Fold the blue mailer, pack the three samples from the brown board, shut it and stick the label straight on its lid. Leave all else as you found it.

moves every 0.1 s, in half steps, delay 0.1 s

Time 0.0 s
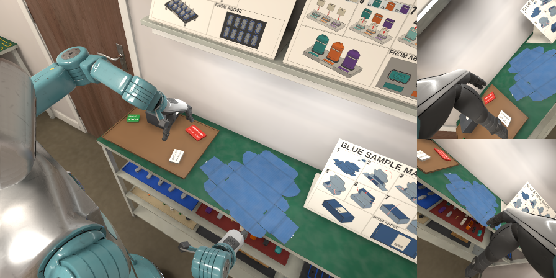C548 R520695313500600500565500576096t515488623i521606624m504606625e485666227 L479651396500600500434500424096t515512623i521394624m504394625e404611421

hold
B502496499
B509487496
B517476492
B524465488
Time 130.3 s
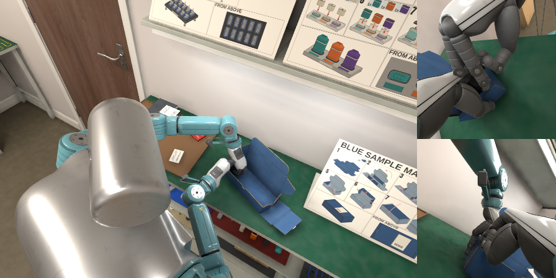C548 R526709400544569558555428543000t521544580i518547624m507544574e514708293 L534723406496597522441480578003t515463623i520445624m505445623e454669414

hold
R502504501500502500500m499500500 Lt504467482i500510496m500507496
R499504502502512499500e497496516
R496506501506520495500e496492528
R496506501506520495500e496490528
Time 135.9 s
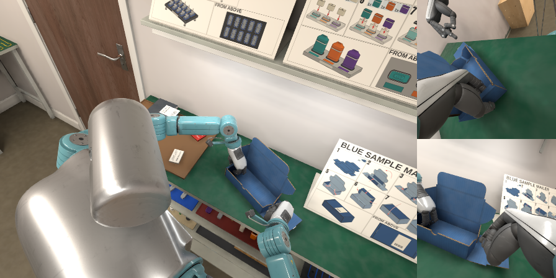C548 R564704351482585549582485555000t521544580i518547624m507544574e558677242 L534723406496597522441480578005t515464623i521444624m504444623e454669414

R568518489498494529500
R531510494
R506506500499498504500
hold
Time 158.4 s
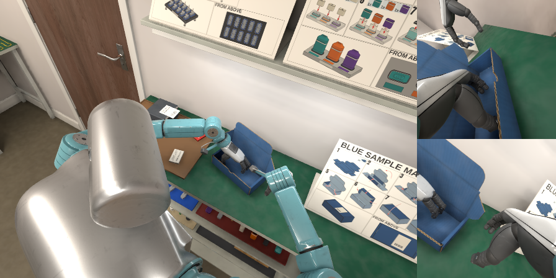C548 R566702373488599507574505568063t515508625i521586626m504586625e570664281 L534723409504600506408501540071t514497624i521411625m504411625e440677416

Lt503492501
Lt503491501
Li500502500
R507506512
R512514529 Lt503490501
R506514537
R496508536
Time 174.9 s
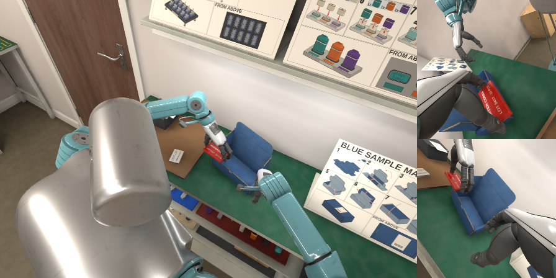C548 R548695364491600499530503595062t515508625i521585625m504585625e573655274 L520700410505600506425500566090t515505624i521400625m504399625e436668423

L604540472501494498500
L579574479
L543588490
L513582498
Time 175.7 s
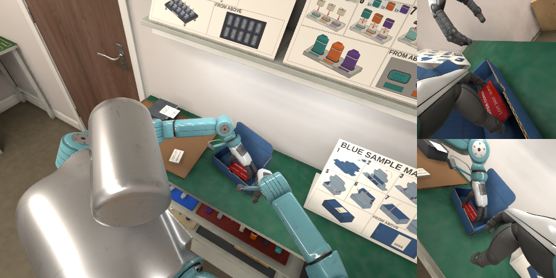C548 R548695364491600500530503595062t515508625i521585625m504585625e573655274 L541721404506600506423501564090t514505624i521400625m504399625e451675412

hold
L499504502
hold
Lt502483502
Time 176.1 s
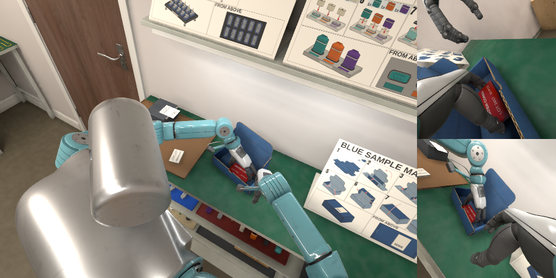C548 R548695364491600500530503595062t515508625i521585625m504585625e573655274 L541723404506600506423501564090t514505624i521400625m504399625e451675412

hold
Lt501491501i500506501m500503500
Lt499500500i499500500m499500500
Lt500501500i500499500m500499500
Lt500501500i500498500m500498500
Lt500501500i500498500m500497500
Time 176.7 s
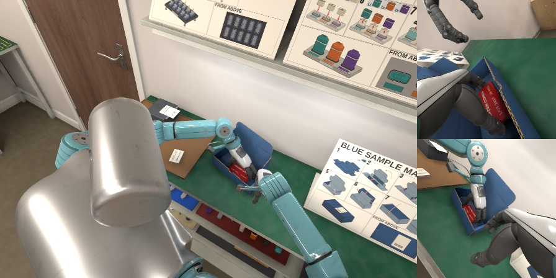C548 R548695364491600500530503595062t515508625i521585625m504585625e573655274 L541723404507600506423501564094t514507624i521398625m504399625e451675412

Lt500502500i500498500m500496501
Lt500503500i500498500m500495501
hold
Lm500496500
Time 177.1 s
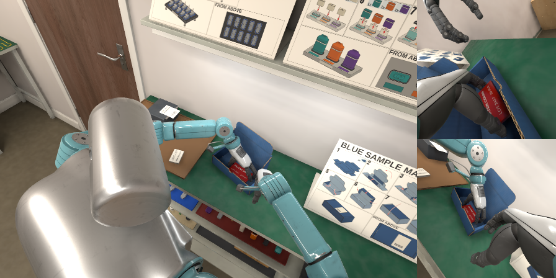C548 R548695364491600500530503595062t515508625i521585625m504585625e573655274 L541723404507600506423501564096t514509624i521396625m504395626e451675412

hold
L498496499m500497499
L498480499
L498456499t501492501i500505500m500506499
L492432498t501486501i500510500m500513500
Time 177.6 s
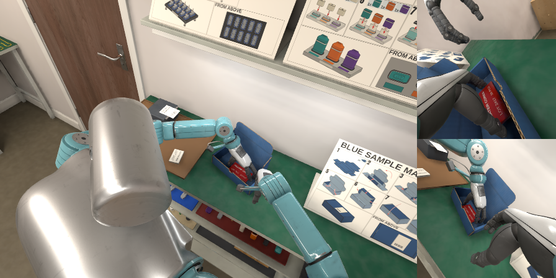C548 R548695364491600500530503595062t515508625i521585625m504585625e573655274 L540721404506600506423501564096t514510623i521397625m504392625e450675412

L468426503499496502500t501486501i500509500m500512500
L431434513499488502500t500489500i500506499m500513501
L404454522500484500500t500491500i500507499m500512500e402490544
L388478526500480500500t500495500i500509500m500512500
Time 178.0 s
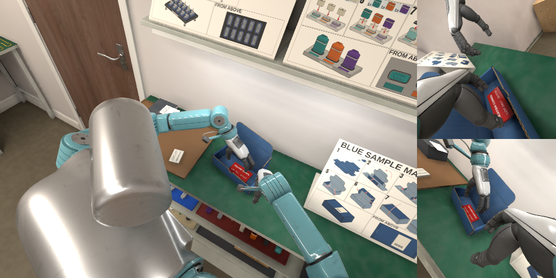C548 R548695364491600500530503595062t515508625i521585625m504585625e573655274 L533707405505600507421500561074t515495625i521408626m504406625e443671418

L381496528498478501500t500496500i500501500m499500500
L379502529498476501500t501489499i500504500m500501500
L380502532499476502500t500499500m500502500
L380502532499478502500t500498500
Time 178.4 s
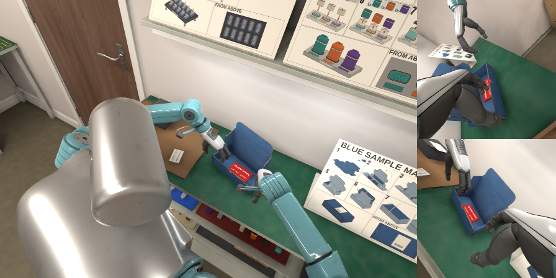C548 R548695364491600500530503595062t515508625i521585625m504585625e573655274 L509704411505600508412501547060t515488625i521413626m504413626e417670424

L381502530498478499500t500505500
L381504530498478499500t500503500
L394512527499484502500
L420524522
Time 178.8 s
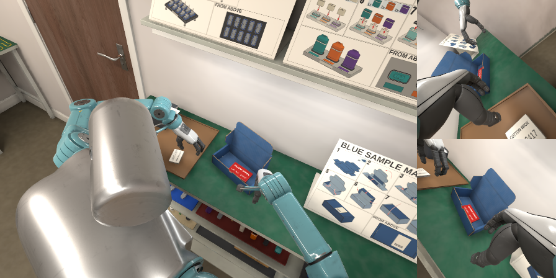C548 R548695364491600500530503595062t515508625i521585625m504585625e573655274 L483705418504600508405501532057t515488624i521417626m504417625e388661422

L449534516
L476536512
L490528505
L498516501
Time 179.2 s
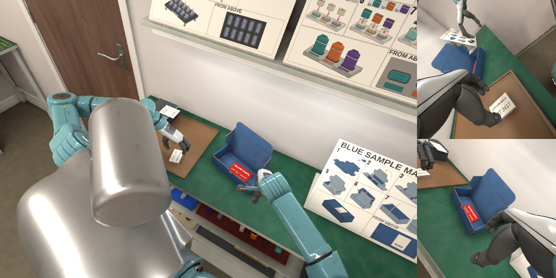C548 R548695364491600500530503595062t515508625i521585625m504585625e573655274 L471711422503600508404500529057t515489624i521417626m504417625e377653419

hold
hold
hold
L501516502
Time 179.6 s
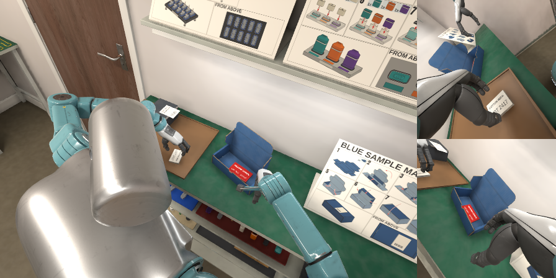C548 R548695364491600500530503595062t515508625i521585625m504585625e573655274 L471713422503600508404500529057t515489624i521417626m504417625e377654419

L501534504
L501540504
L501534502
L501526502
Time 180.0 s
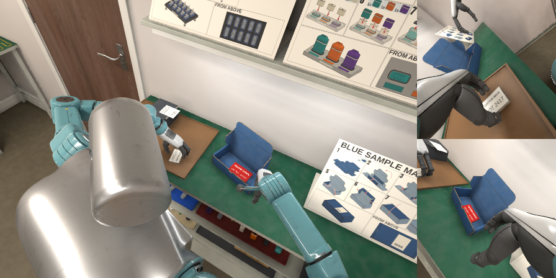C548 R548695364491600500530503595062t515508625i521585625m504585625e573655274 L471719422503600508404500529057t515489624i521417626m504417625e378656419

L499520502t500497500i500502500m500503500
Lt500492500i500508500m500509500
Lt500499500i500501500m500501500
Lt500493499i500505499m500501499
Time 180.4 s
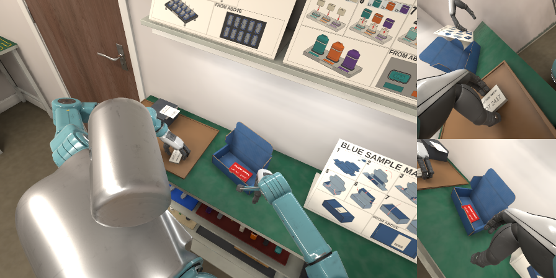C548 R548695364491600500530503595062t515508625i521585625m504585625e573655274 L471722423503600508404501529052t515487625i521418626m504422625e379658418

Lt501486498i500510499m500501499
Lt501483498i500512499m500505499
L500506500t501484498i500511499m500505499
Lt501489498i500512499m500507499
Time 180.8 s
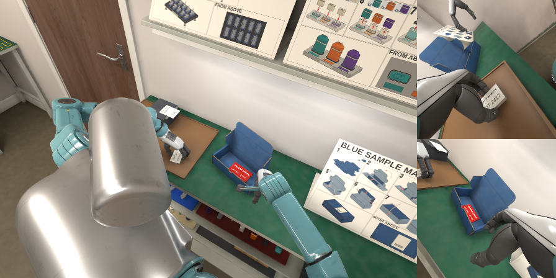C548 R548695364491600500530503595062t515508625i521585625m504585625e573655274 L471722423503600508404501529041t516478624i521422625m504422625e379658418

Lt500489498m500507499
hold
Lt500487498i500512498m500507499
hold
L496498501
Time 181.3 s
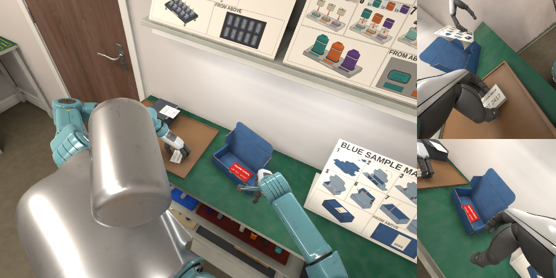C548 R548695364491600500530503595062t515508625i521585625m504585625e573655274 L472722423504600508404501529040t515478624i521423625m504424625e379658418

L496482499
L501458496
L507436492
L531430486500504500500t501485497
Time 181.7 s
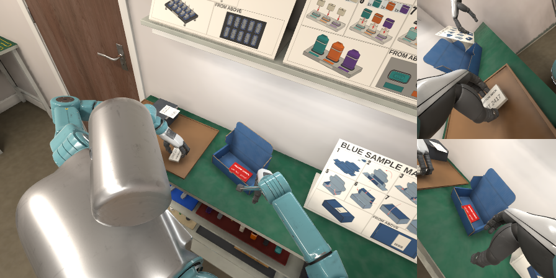C548 R548695364491600500530503595062t515508625i521585625m504585625e573655274 L471716422503600508404500529040t515479624i521425625m504424625e378656419

L571436477500512500500e564532525
L604456472500518500500
L621480471500520500500
L628496469500522500500
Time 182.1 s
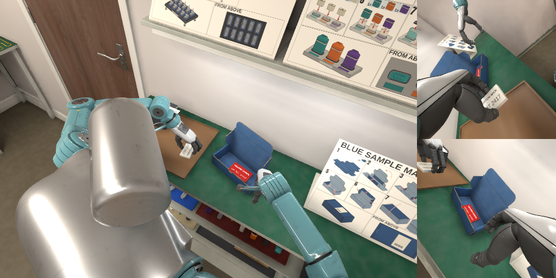C548 R548695364491600499530503595062t515508625i521585625m504585625e573655274 L488705417504600508407500538040t515479624i521425625m504425625e390661423

L628498469500524500500
L628500469500522500500
L629500467501522498500
L628506469501522498500
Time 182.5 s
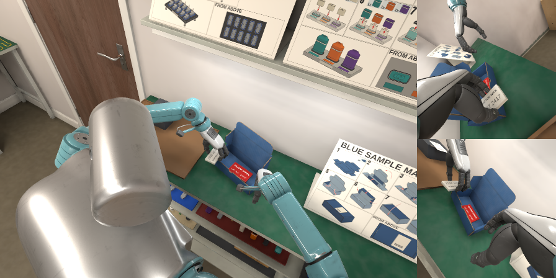C548 R548695364492600499530503595062t515508625i521585625m504585625e573655274 L515705410504600507415500553040t515479624i521425625m504425625e421671424

L624518470501520498500
L599538475501514498500
L561558485
L528564496501502498500
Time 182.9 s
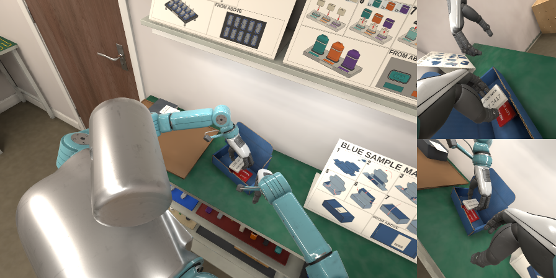C548 R548695364491600499530503595062t515508625i521585625m504585625e573655274 L538710404505600506423500564040t515479624i521425625m504425625e448671417

L508556500
L502538501
L499524502
L499512502
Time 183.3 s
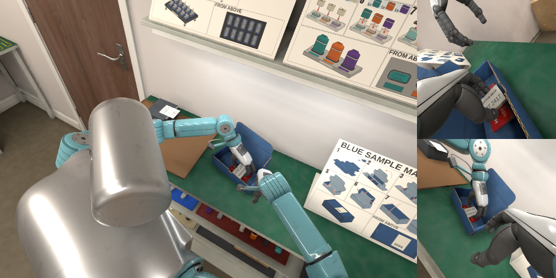C548 R548695364491600500530503595062t515508625i521585625m504585625e573655274 L541720404506600506423500564040t515479624i521425625m504425625e451675412

hold
hold
L502500501
hold
hold
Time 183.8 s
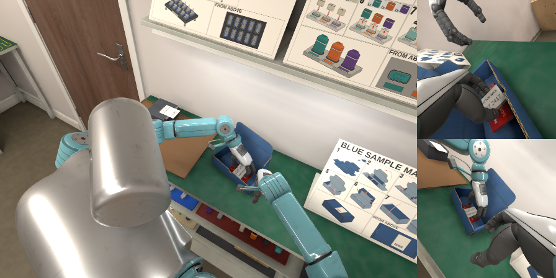C548 R548695364491600500530503595062t515508625i521585625m504585625e573655274 L541720404506600506423500564040t515479624i521425625m504425625e451674412

hold
Lt502487497i499508499m500505499
Lt501495499i500503500m500502500
Lt500501500i500499500m500499500
hold
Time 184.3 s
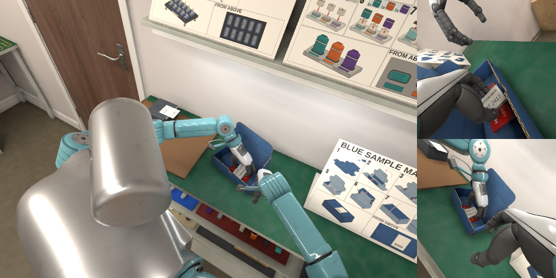C548 R548695364491600500530503595062t515508625i521585625m504585625e573655274 L541720404506600506423500564040t516480624i521424625m504424625e451674412

Lt500501500i500498500m500498500
Lt500502500i500498500m500498500
Lt500504500i500496500m500496500
Lm500497500
Lm500499500
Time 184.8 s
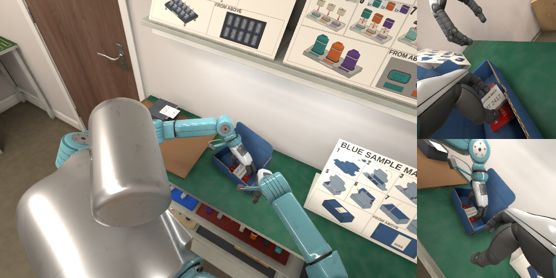C548 R548695364491600500530503595062t515508625i521585625m504585625e573655274 L541720404506600506423500564046t515483624i521422625m504421625e451674412

hold
hold
L498492499
L498478501t500502500i500499500m500499500
L496450501t500507500i500495500m500495500
